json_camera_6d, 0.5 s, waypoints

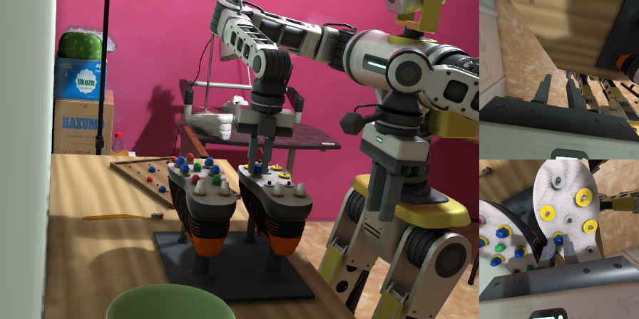R 37 15 1228, -12 95 28, 98 8 15, 16. L 211 73 908, -12 95 29, -26 -31 92, 30. Base. Camera 1350, 12 -95 -28
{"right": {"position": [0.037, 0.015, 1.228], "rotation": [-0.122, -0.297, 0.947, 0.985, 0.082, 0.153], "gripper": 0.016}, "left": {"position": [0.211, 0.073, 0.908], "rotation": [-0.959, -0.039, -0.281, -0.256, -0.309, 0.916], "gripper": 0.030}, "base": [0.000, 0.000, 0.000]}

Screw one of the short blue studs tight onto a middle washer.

{"right": {"position": [0.034, 0.016, 1.230], "rotation": [0.809, -0.071, 0.584, 0.575, 0.301, -0.761], "gripper": 0.006}, "left": {"position": [0.211, 0.074, 0.908], "rotation": [-0.959, -0.039, -0.281, -0.256, -0.309, 0.916], "gripper": 0.030}, "base": [0.000, 0.000, 0.000]}
